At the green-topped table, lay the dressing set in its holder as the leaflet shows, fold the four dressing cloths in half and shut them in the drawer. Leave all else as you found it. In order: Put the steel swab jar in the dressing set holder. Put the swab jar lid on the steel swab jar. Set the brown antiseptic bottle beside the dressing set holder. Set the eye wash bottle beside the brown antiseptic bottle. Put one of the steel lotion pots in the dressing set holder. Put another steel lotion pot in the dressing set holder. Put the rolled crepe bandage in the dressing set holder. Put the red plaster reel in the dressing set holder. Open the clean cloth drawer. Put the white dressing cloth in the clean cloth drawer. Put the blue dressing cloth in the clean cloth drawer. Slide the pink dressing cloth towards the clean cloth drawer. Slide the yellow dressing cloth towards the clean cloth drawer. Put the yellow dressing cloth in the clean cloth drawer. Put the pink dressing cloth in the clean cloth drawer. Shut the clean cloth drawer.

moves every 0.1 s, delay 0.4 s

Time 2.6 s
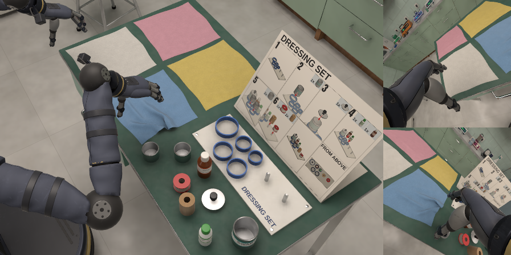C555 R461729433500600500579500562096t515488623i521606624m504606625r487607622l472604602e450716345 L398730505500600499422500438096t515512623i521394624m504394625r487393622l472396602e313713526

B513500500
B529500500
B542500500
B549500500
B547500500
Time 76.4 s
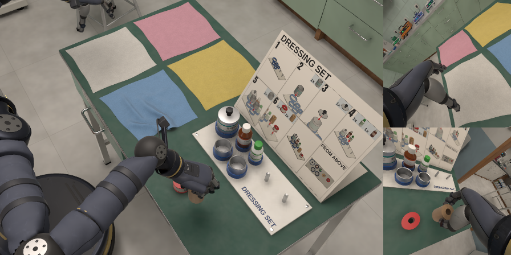C555 R506740372500600500600500498036t515519624i524569625m506571626r490542556l478542551e436682306 L419729522500600499422500438096t515512623i521394624m504394625r487393622l472396602e335713543

R539498515500498499500
R539498514500498499500e525514527
R539497514500498499500e524513530
R539497514e522512531
R534501513500499499500
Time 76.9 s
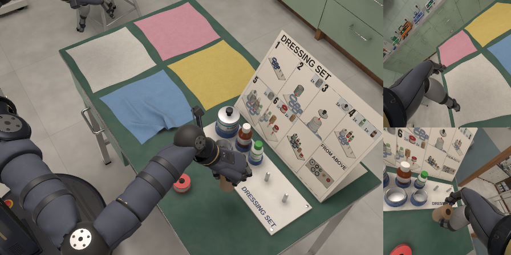C555 R528738380499600500600501501036t515519625i524569625m506571626r490543556l478542551e452694317 L419729522500600499422500438096t515512623i521394624m504394625r487393622l472396602e335713543

R529502511
R522505509499499499500
R515508506
R509507504
R505505502
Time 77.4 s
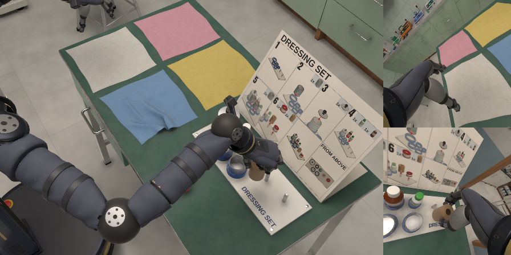C555 R548738388499600500600501505036t515519625i524569625m506571626r490543556l478542551e464701334 L419729522500600499422500438096t515512623i521394624m504394625r487393622l472396602e335713543

R502503501
hold
hold
Rt499515497
hold
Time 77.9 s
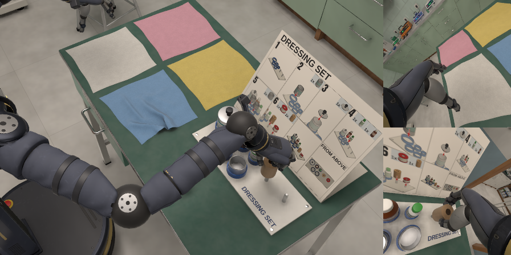C555 R556741391499600500600501505036t515519625i524569625m506571626r490543556l478542551e468703341 L419729522500600499422500438096t515512623i521394624m504394625r487393622l472396602e335713543

R500500500
R500502500
R500505501
R500508501
R500510500
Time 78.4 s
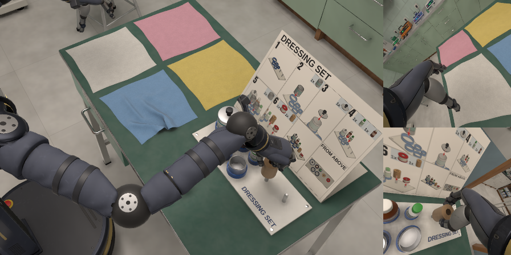C555 R556741392500600500600500505036t514519625i524569625m506571626r490543556l478542551e468703342 L419729522500600499422500438096t515512623i521394624m504394625r487393622l472396602e335713543

R500511500
R500512500
R500513500
R499513500
R499513500
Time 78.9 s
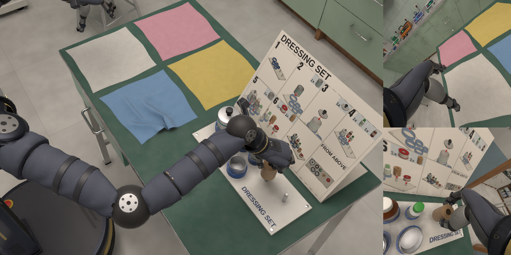C555 R556745392500600500600500505036t514519625i524569625m506571626r490543556l478542551e468704342 L419729522500600499422500438096t515512623i521394624m504394625r487393622l472396602e335713543

R500510500
R500508500t501515497i499494499m500492497
R500505500
hold
hold
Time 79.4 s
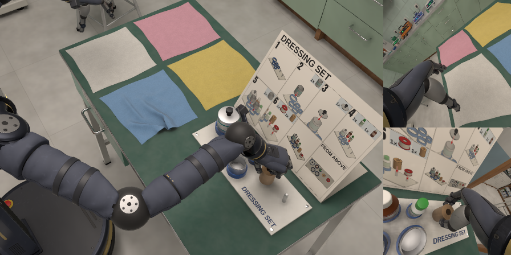C555 R556752392500600500600500505036t514519625i524569625m506571626r490543556l478542551e467706341 L419729522500600499422500438096t515512623i521394624m504394625r487393622l472396602e335713543

Rt501511498i499495499m500494498
Rt500504500i500498500m500498500
Rt500499500i500501500m500501500
Rt500498500i500502500m500502500
Rt500497500i500504500m500503500
Rt500496500i500504500m500504500
Rt500490500i500513500m500511500r500500503l501498503
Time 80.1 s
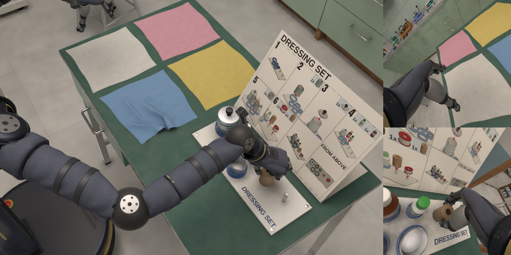C555 R556754392500600500600500505038t514518625i524570626m506572625r490543556l478542551e467707342 L419729522500600499422500438096t515512623i521394624m504394625r487393622l472396602e335713543

Rt501492500i500512500m500510500r500499504l500499503
Rt501495500r500498507l500499504
Rm500503500r500499504l500499502
Rr500500504l501498504
Rr500500502
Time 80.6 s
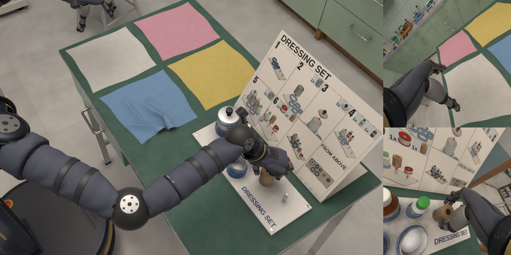C555 R556754392500600500600500505054t514511625i524579626m506580626r490542557l478541552e467707342 L419729522500600499422500438096t515512623i521394624m504394625r487393622l472396602e335713543

Rl501499503
Rr500500502
Rr500500502l500500502
Rt500497500i500503500m500503500
R500496500r500499501
